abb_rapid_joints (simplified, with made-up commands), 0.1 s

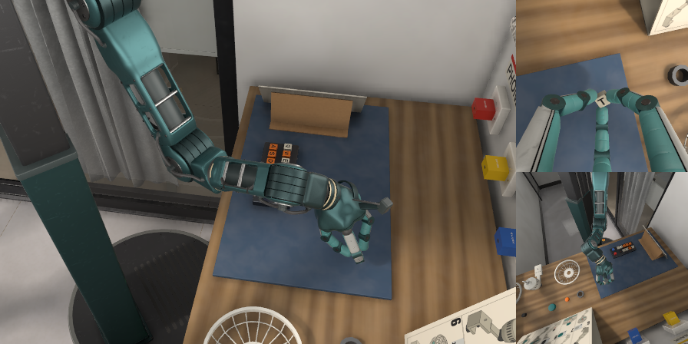R joints 72 23 95 43 -83 102, 328 -471 68, 21 -39 -90, -98 -15 -17, 17, tips 0 -17 152, 14 8 152, -16 9 152. Torso joints 637. Base. Camera -122 -846 932, 34 57 -75, 85 -53 -1
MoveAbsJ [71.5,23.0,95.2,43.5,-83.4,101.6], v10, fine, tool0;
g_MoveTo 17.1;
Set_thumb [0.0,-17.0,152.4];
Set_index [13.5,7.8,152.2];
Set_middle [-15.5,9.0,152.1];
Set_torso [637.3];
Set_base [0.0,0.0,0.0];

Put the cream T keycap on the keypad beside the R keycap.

MoveAbsJ [70.8,7.1,112.1,47.5,-70.6,99.0], v800, fine, tool0;
g_MoveTo 2.1;
Set_thumb [0.0,-11.1,149.2];
Set_index [6.8,4.0,149.1];
Set_middle [-7.8,4.1,148.3];
